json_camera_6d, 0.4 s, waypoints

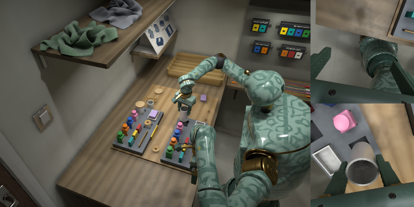R 168 44 1313, 3 74 67, -80 -38 46, 50. L 174 269 931, 3 74 67, 37 -63 68, 110. Base. Camera 1058, -3 -74 -67
{"right": {"position": [0.168, 0.044, 1.313], "rotation": [-0.595, 0.555, -0.581, -0.803, -0.384, 0.456], "gripper": 0.050}, "left": {"position": [0.174, 0.269, 0.931], "rotation": [-0.929, -0.223, 0.295, 0.368, -0.630, 0.684], "gripper": 0.110}, "base": [0.000, 0.000, 0.000]}

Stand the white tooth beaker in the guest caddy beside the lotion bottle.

{"right": {"position": [0.173, 0.062, 1.332], "rotation": [-0.589, 0.561, -0.582, -0.807, -0.379, 0.452], "gripper": 0.046}, "left": {"position": [0.175, 0.269, 0.931], "rotation": [-0.929, -0.224, 0.294, 0.368, -0.630, 0.684], "gripper": 0.110}, "base": [0.000, 0.000, 0.000]}
